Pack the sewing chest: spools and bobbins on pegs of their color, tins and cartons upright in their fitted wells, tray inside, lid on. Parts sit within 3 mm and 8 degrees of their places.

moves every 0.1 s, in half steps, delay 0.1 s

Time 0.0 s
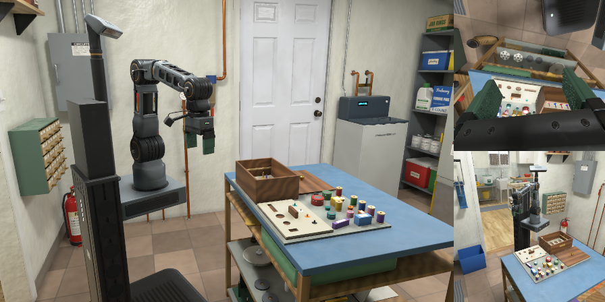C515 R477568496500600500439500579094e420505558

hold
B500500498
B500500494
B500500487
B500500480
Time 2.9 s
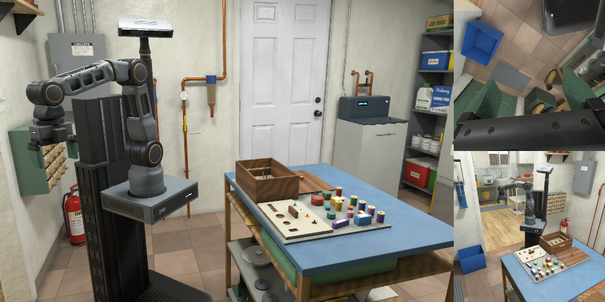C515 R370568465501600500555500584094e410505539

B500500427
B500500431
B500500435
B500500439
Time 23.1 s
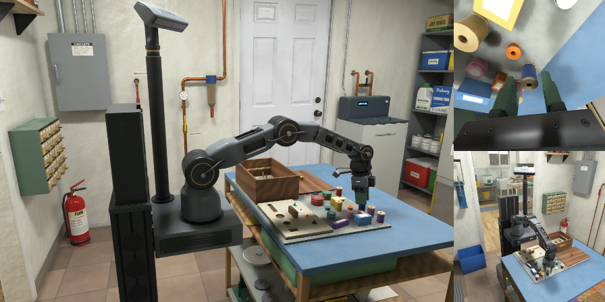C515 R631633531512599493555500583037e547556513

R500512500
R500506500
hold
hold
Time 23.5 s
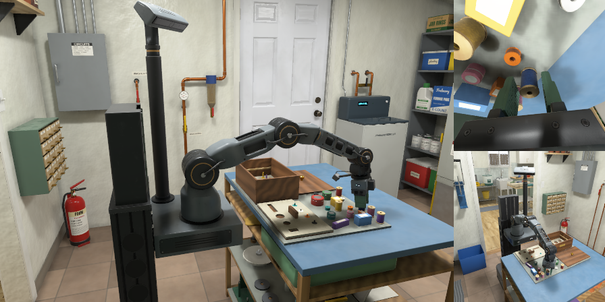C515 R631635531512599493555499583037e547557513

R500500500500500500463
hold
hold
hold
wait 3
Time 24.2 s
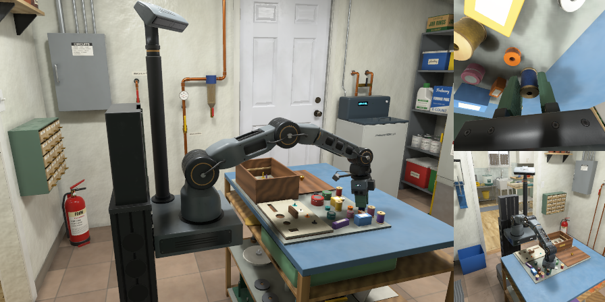C515 R631635531512599493555500583025e547557514

hold
R500494500
R500472500
R500444500
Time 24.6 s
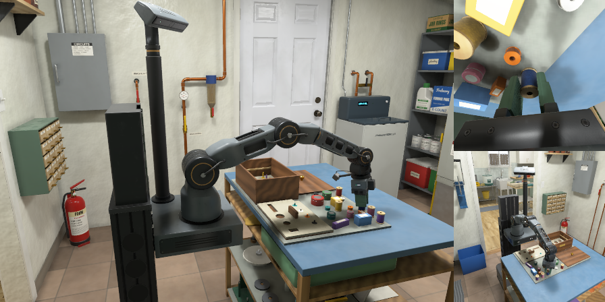C515 R631634531512599493555500583025e547557513

R495426503
R486420507
R461430524500498502500
R437444539500496502500
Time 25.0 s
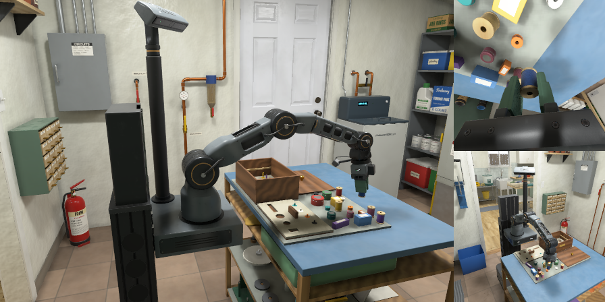C515 R628617533512599493555499583025e544549513

R423460549500494500500
R417472554500494500500
R413482555500496502500
R410486557500496502500
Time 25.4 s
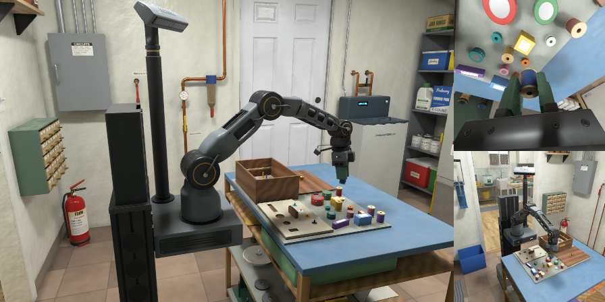C515 R609609546512599493551500586025e529530517

R410486557500494500500
R412486557500494500500
R412488557500494502500
R412488557501494502500
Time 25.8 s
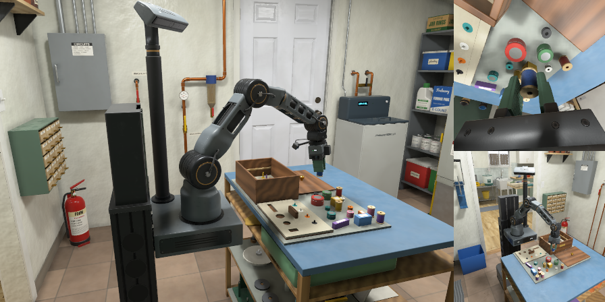C515 R592606557513599493548500588025e520523519

R413488555501494502500
R411488555
R410490557500496500500
R412492557500494500500
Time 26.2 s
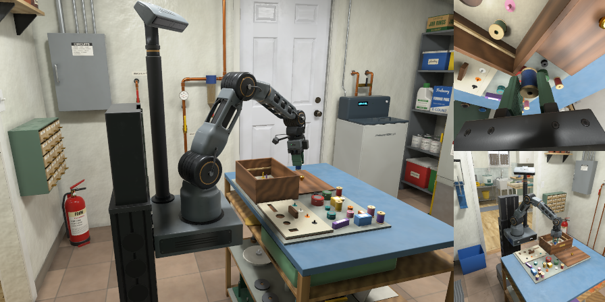C515 R569603571513599494544500590025e506516522

R415502556500494502500
R420516553500494502500
R441536540
R466552523502498500500
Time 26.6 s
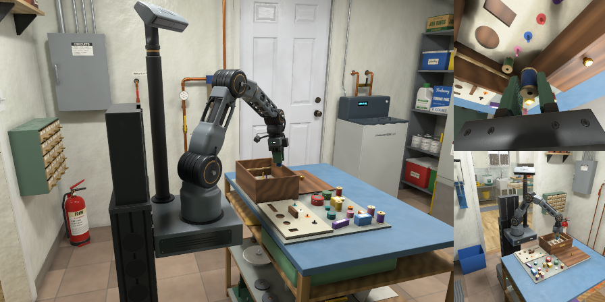C515 R554605581513599494541500591025e501515525

R488562509
R498560501
R500546500
R500526500
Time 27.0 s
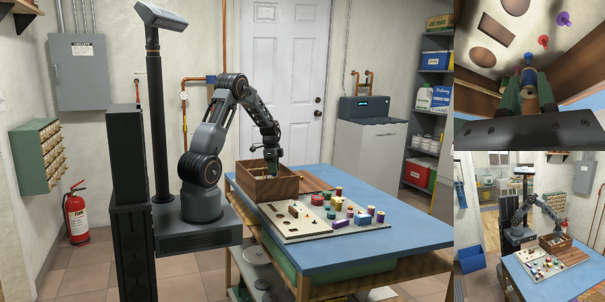C515 R551618583512599495540500591025e503518530

R500512500
hold
hold
R500500500
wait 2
R500504500
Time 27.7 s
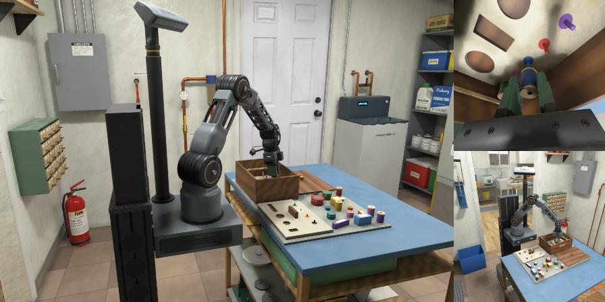C515 R551621583512599495540500591025e504520531

R500508500
R500512498
R500514498
hold
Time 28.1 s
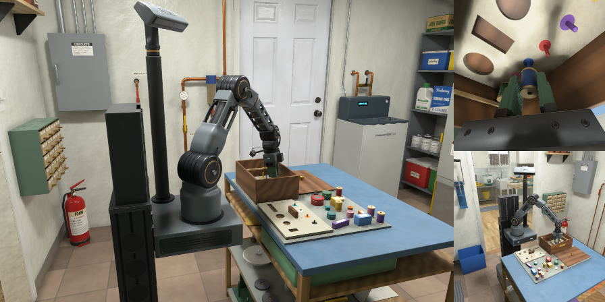C515 R551623583512599495541500591025e505521532

R500502500
hold
hold
R500510500
R500520500
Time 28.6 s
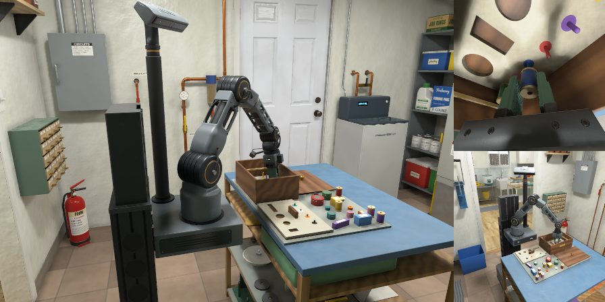C515 R551624583512599495541500591025e505521533

R500526500
R498524500
R500518500
R500510500498500500512
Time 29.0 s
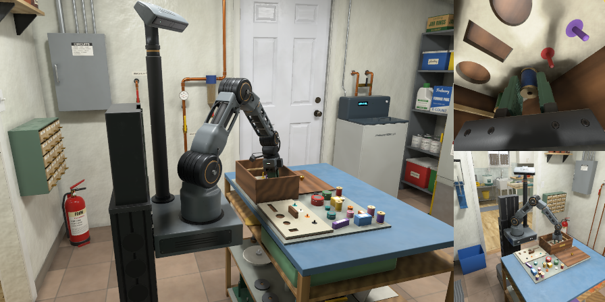C515 R551629583512599495540500591025e507523535

hold
hold
R500500500
R500496500
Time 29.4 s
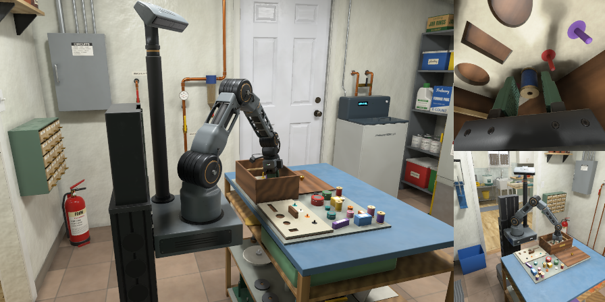C515 R551630583513599494541501591037e507523535

R500472500
R500444500
R502424499
R508418494
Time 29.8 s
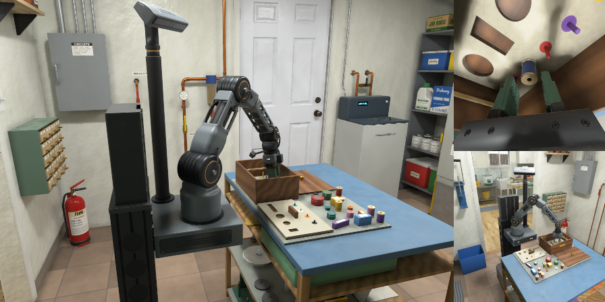C515 R551619583513599494540500591037e503519531

R524430479500498500500
R542450463500494500500
R562474447500492500500
R575492436500492500500
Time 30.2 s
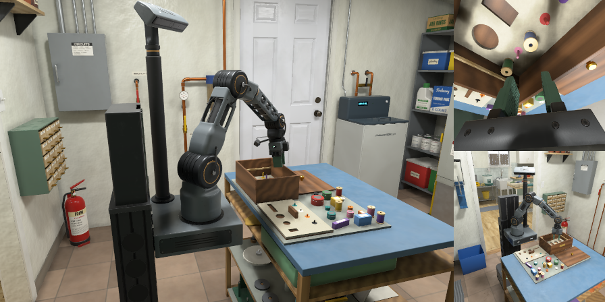C515 R560608575513599495537500593037e503515524

R580504433500492500500
R580510433500490500500
R580516433500490500500
R578518432498492500500
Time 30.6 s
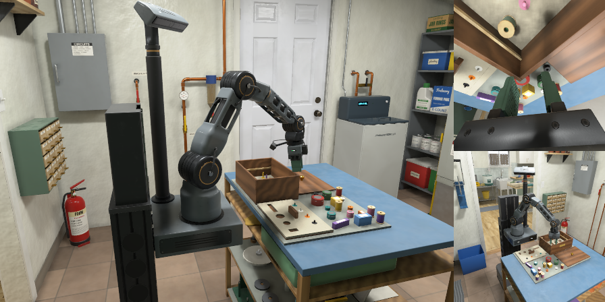C515 R577609560512599497530500595037e511517519

R578516432499492498500
R580516433500490498500
R580518433500490500500
R578518432500492500500
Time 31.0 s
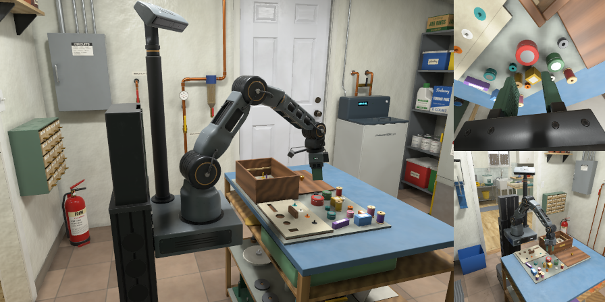C515 R595613545513599497523500597037e521522515

R578516432499492498500
R580516433499490498500
R580518433500490500500
R578518432500492500500
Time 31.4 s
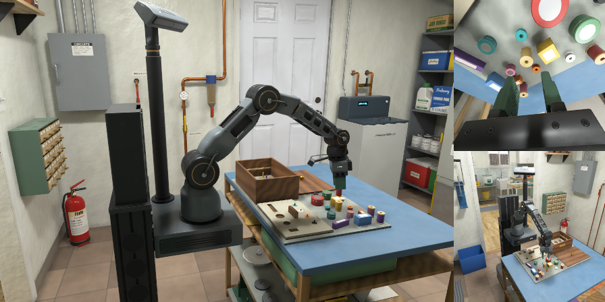C515 R612617529513599498516500599037e532530510

R579516434500492498500
R579516434500490498500
R577518434498490500500
R570520438498492500500
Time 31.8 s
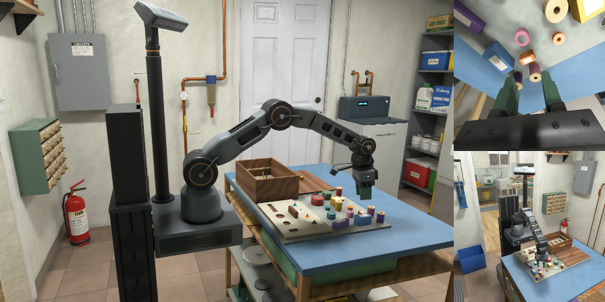C515 R627620516514599499510499600037e540539505

R551524457500494498500
R533528473
R517526488
R504520499
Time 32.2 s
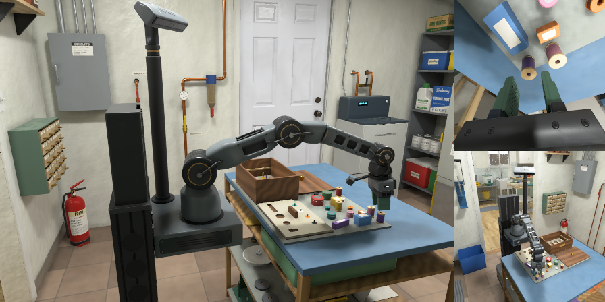C515 R638626507514599500506499600037e549555500

R500512502
R500508500
R500504500
hold
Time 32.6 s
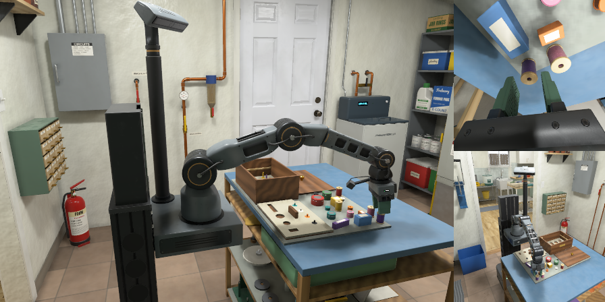C515 R638628507514599500506499600037e549555500

hold
hold
R500506500500498502500
R500514500
R502520500
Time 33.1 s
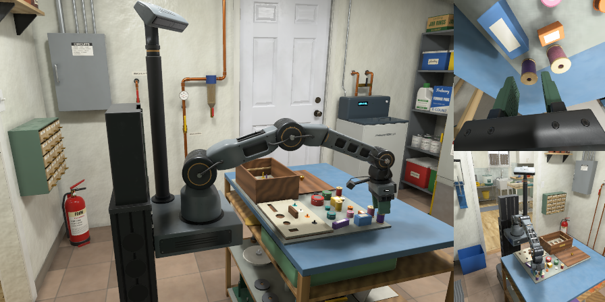C515 R638629507513599500505500600037e549556500

R500520500
R500516500
R500510500
R500506500
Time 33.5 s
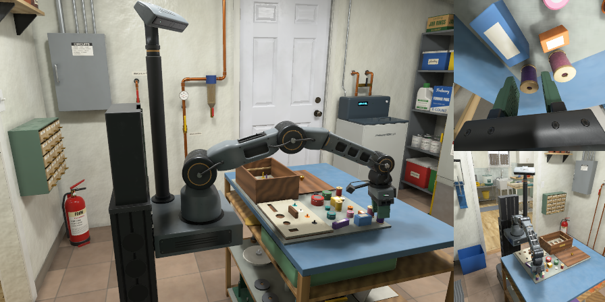C515 R638633507513599500505500600037e550558500

hold
hold
R500498500500500500463
hold
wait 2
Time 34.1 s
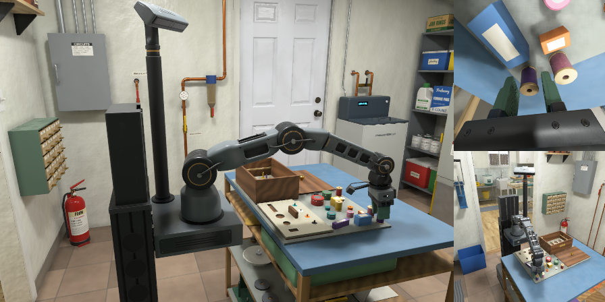C515 R638634507513599500505500600037e550558500

hold
hold
hold
hold
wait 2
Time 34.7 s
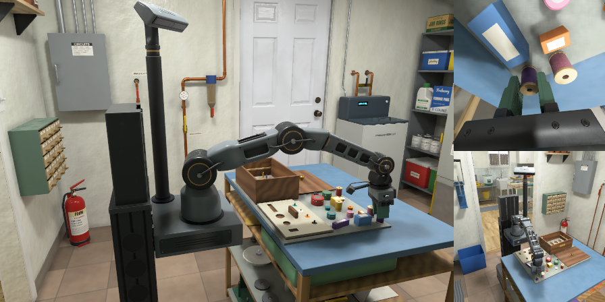C515 R638633507513599500505500600025e550558500

R500496500
R498472501
R495446505
R484430517500502500500
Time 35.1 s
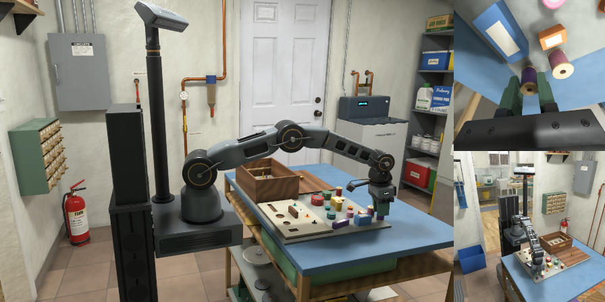C515 R637627508514599500505500600025e549555500

R470430532500504500500
R452436548500506500500
R441446560500508502500
R432458570500508502500
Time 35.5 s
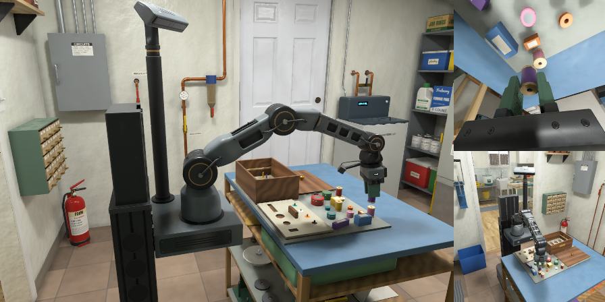C515 R628613518514599499510500599025e540539505

R429470576500508502500
R427478575500508500500
R424484577502508500500
R424488577501508502500
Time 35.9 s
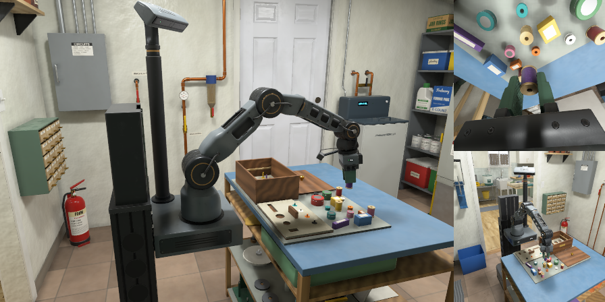C515 R611608535514599498516500599025e529528511

R424490577500508502500
R424490577500506500500
R424490579500506500500
R426492579500508502500
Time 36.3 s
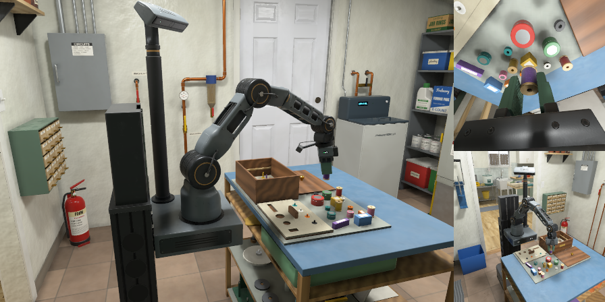C515 R597606550514599497521500598025e521523516

R426492577501508502500
R426490577502508500500
R424490577500508500500
R424490579500508500500
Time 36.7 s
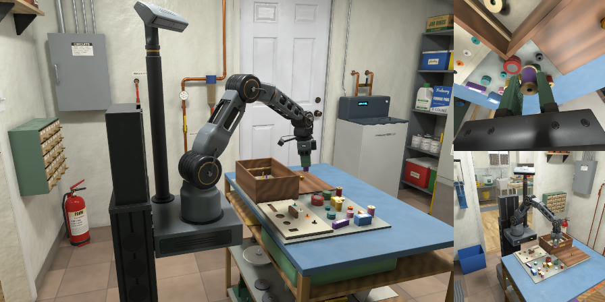C515 R580604567513599496527500596025e513519521

R424492577500508502500
R426496577501508502500
R426500577502508500500
R426508577500506500500
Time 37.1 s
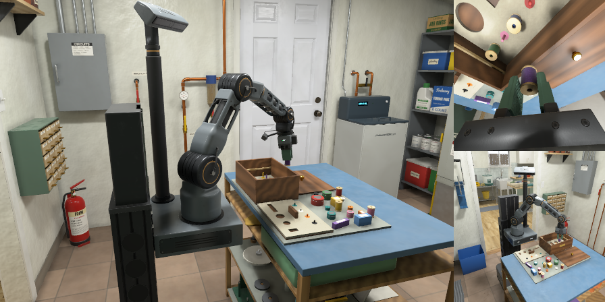C515 R563602585512599495533500594025e506519527

R427518575500506500500
R437534565500508500500
R448546554502506500500
R467556533501504502500
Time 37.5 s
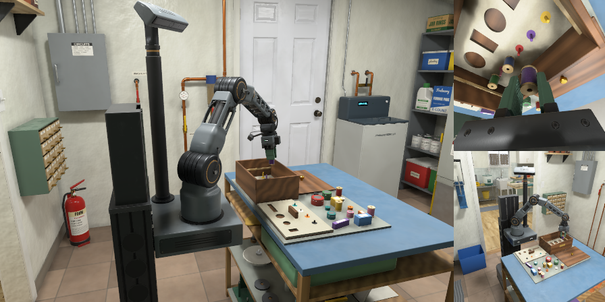C515 R547609602512599494539500592025e502523538

R484558517
R495544505
R498526501
R500512500
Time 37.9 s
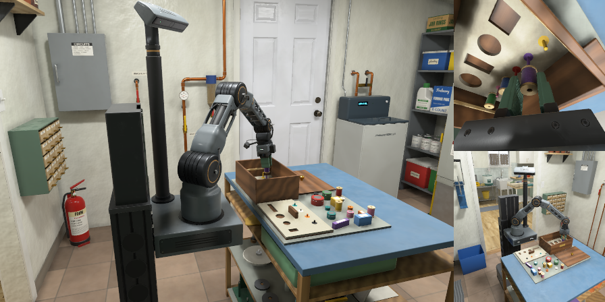C515 R545619604512599494540501592025e503526542

R502506499
hold
R500500500
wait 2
R500502498500500498500
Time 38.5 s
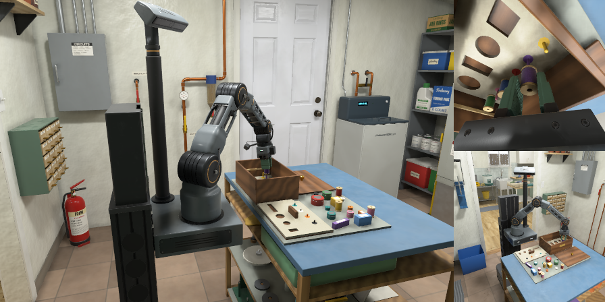C515 R545620604512599494540501592025e503527542

R499506498
R498510500
R500512500
R502508500
